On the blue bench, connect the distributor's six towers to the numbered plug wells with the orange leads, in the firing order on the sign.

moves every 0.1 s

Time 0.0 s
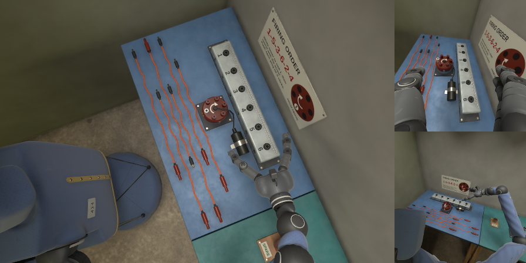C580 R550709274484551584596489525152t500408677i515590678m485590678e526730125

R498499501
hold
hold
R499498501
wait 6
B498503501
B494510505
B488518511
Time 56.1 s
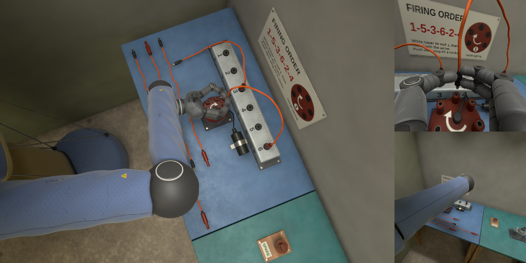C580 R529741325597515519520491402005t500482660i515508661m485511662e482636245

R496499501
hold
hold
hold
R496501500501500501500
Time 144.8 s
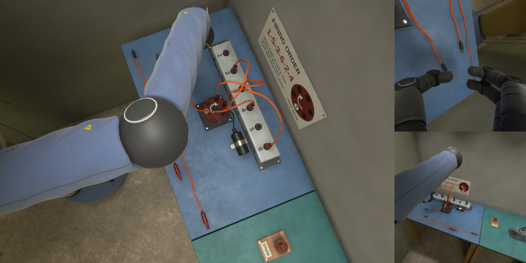C580 R473743358457590495410457495028t500474659i515524660m485524660e477605269

R495515516499486488500e490507534
R493515516500486488500e490507531
R493516514500486488500e491508527
R493515513500486488500e492512524
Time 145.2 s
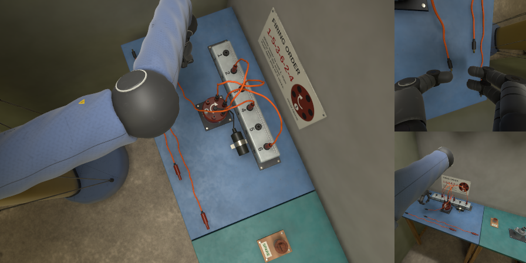C580 R472751364476596487407473475028t500474659i515524660m485524660e473607282

R493517511500485488500e490510526
R493517511500485488500e490507525
R492517510499486488500e492515521
R492517508499486488500e491515521
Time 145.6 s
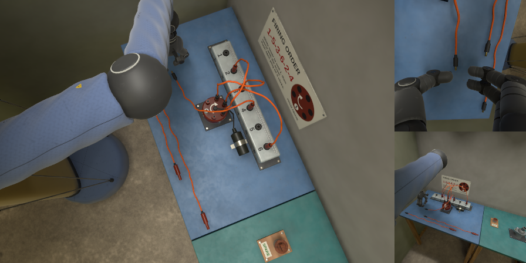C580 R470759369496598483412489455028t500474659i515524660m485524660e470611292

R492518506500487490500
R493516506500490492500
R494513504500494495500
R496506502500497497500
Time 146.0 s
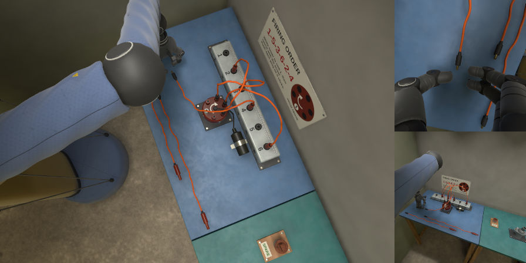C580 R468766370508598483418497444028t500474659i515524660m485524660e466615299

hold
hold
hold
R503503495504500502500
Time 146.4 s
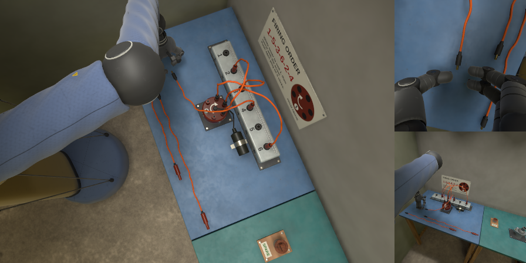C580 R468766371508598484418498443028t500474659i515524660m485524660e466614299

R507508490507499504500
R510510486508499505500
R509509486508499505500
R509509487509499504500
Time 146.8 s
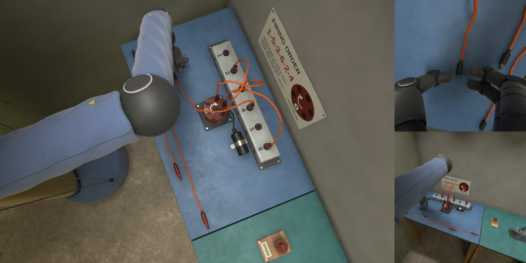C580 R472771365502600496419499441028t500474659i515524660m485524660e473617285

R508509489508499504500
R504510493505499503500
R500512498502500501500
R498511501
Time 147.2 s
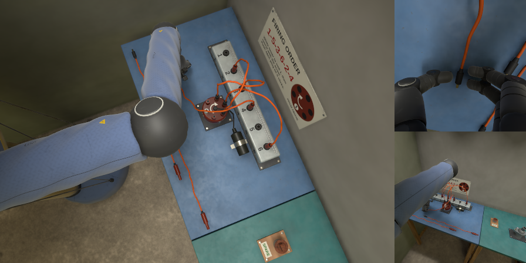C580 R474776363498600502419500441028t500474659i515524660m485524660e477622276

R499508501
R499505500
R498503499
R498501500e500508499
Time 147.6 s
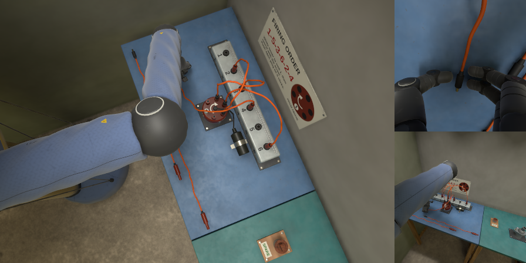C580 R474779363498600502419500441028t500474659i515524660m485524660e477624276

R499500500e500507499
Re500506500
Ri500501501
Rt500504500i500496501m500496500
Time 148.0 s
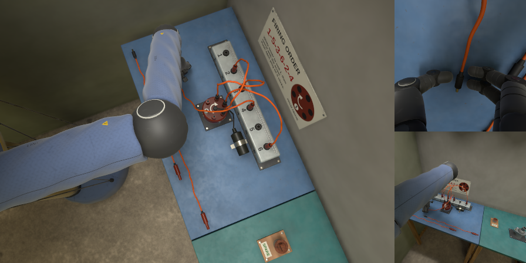C580 R474779362499600502419500441028t500474658i515524659m485524660e477626275

R498501501
R498503501t500504500i500496500m500496500
Rt500503500i500496500m500496500
R499503501i500496501m500496501
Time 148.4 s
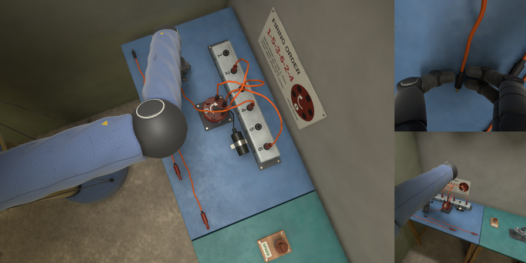C580 R474779363499600502419500441018t500478658i515519659m485519659e477626275

Rt500503501m500496501
Rt500503501i500497502m500496501
Rt500503501i500496501m500495500
Rt500503500i500496501m500495500
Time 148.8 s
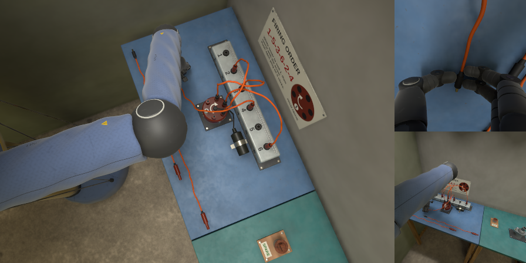C580 R474779363499600502419500441011t500481658i515515659m485515660e477626275

Rt500500501i500496501m500500501
Rt500499500i500496501m500501500
Ri500496501
Rt500500501i500500501m500499500
